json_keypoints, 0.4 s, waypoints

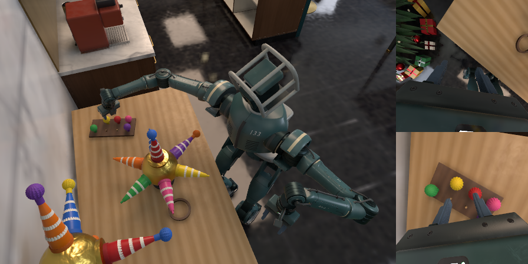R 436 -692 118, 4 -32 -95, -100 2 -5, 50. L 335 338 269, 25 0 -97, 0 -100 0, 66. Base. Camera 764 387 1334, -40 -43 -81, -72 70 -1
{"right": {"points": [431.4, -654.3, 231.9, 471.1, -693.1, 119.8, 400.7, -691.7, 116.5]}, "left": {"points": [305.1, 338.0, 385.3, 334.8, 294.4, 269.2, 335.1, 380.6, 269.0]}, "base": [0.0, 0.0, 0.000]}

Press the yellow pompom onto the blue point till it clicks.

{"right": {"points": [443.9, -662.2, 216.8, 481.7, -710.5, 107.8, 411.4, -715.2, 108.3]}, "left": {"points": [305.1, 337.9, 385.4, 334.7, 294.3, 269.2, 335.0, 380.6, 269.0]}}
